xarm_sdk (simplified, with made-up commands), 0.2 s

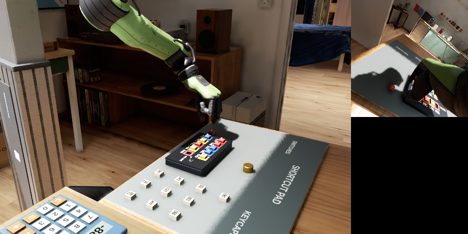R 249 -509 77, 0 -4 -100, 21 -98 4, 13, tips 15 27 125, 15 66 126, 7 44 75, -10 40 66. Base. Camera -452 -1083 445, 65 66 -37, 72 -70 0
arm.set_servo_cartesian([249.4, -509.5, 76.9, 177.6, 0.7, 12.4])
arm.set_gripper_position(112)
arm.move_thumb(14.6, 27.5, 124.6)
arm.move_index(14.9, 66.2, 125.7)
arm.move_middle(6.5, 44.0, 74.7)
arm.move_ring(-9.7, 40.2, 65.7)
base.move(0.0, 0.0, 0.0)

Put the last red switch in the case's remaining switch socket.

arm.set_servo_cartesian([277.3, -503.3, 61.8, 178.9, 1.5, 12.4])
arm.set_gripper_position(114)
arm.move_thumb(14.7, 27.4, 124.6)
arm.move_index(14.5, 66.1, 125.8)
arm.move_middle(6.5, 44.0, 74.8)
